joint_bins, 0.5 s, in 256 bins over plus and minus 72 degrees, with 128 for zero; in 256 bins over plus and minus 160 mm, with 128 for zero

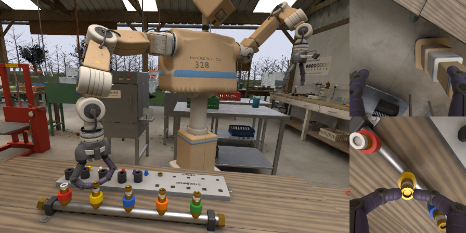R joints 78 62 -120 64 -50 11 -7, 334 -575 945, 0 0 -100, -25 97 0, 15, tips 0 -16 130, 0 15 130. L joints -16 144 19 126 -51 36 -114, 303 359 1261, 0 0 -100, 0 -100 0, 126, tips 0 75 146, 0 -74 147. Torso joints 701. Base. Camera 848 -580 1275, -87 44 -23, 44 90 4

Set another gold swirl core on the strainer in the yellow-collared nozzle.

127 127 128 127 129 128 128 39 128 113 136 128 151 142 128 128 128 128 128 128 128 255 128 128 128 128 128 128 128 128 128 128
